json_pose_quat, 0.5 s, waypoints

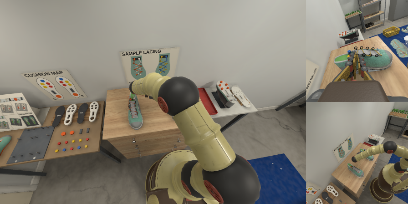R 525 -29 1086, 1 -88 -48, -96 12 -25, 3. Camera 45 189 1729, 57 -9 -82, -16 -99 1
{"arm": {"position": [0.525, -0.029, 1.086], "rotation": [0.302, 0.522, -0.685, 0.409], "gripper": 0.003}}

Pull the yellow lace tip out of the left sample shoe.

{"arm": {"position": [0.526, -0.013, 1.088], "rotation": [0.301, 0.522, -0.686, 0.408], "gripper": 0.000}}
